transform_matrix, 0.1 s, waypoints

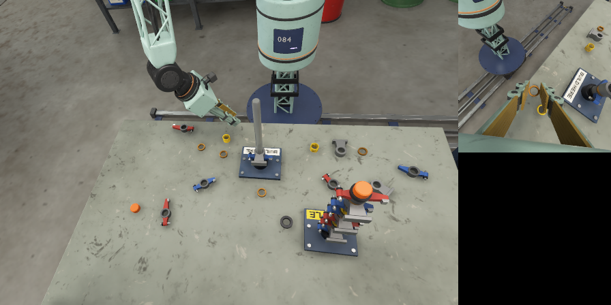R 542 -201 82, -24 43 -87, 87 49 0, 31. Camera 1156 -19 837, -51 -19 -84, -14 98 -14
matrix: -0.431 0.870 -0.240 0.542 0.758 0.494 0.427 -0.201 0.490 0.002 -0.872 0.082; gripper: 0.031

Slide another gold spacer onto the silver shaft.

matrix: -0.421 0.874 -0.241 0.550 0.758 0.485 0.436 -0.197 0.498 0.001 -0.867 0.135; gripper: 0.000
